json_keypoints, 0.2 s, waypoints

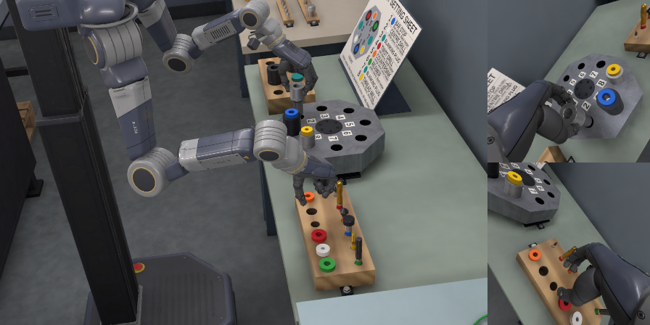R 477 -335 902, -1 0 -100, 90 44 0, 39, tips 15 20 125, 24 74 126, 6 74 126, -10 41 66, -22 39 60. L 505 78 954, 0 0 -100, -91 42 0, 33, tips 15 -23 124, 25 -71 125, 6 -71 125, -10 -43 56, -22 -42 51. Base. Camera 302 -1462 1820, 2 81 -58, 99 -8 -9
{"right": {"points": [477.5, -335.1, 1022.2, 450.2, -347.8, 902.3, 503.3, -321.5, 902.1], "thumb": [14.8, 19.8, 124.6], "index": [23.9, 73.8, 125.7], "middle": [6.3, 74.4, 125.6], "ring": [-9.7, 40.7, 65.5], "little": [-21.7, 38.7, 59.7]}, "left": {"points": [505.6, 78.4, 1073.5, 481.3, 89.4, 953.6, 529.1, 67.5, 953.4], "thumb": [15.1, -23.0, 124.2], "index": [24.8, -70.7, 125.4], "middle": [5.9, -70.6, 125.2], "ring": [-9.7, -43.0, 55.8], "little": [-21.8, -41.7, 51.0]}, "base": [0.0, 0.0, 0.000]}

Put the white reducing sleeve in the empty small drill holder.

{"right": {"points": [477.4, -386.4, 1008.5, 450.4, -399.4, 888.5, 504.0, -373.9, 888.4], "thumb": [14.7, 20.0, 124.6], "index": [23.7, 74.5, 125.7], "middle": [6.3, 74.3, 125.6], "ring": [-9.8, 40.3, 65.0], "little": [-21.5, 38.6, 59.7]}, "left": {"points": [505.6, 79.3, 1075.1, 488.2, 87.1, 955.1, 522.6, 71.3, 955.1], "thumb": [19.0, -60.6, 109.2], "index": [21.7, -51.0, 119.4], "middle": [5.5, -51.6, 117.2], "ring": [-9.8, -43.3, 55.7], "little": [-21.4, -41.6, 51.3]}, "base": [0.1, 0.0, 0.000]}
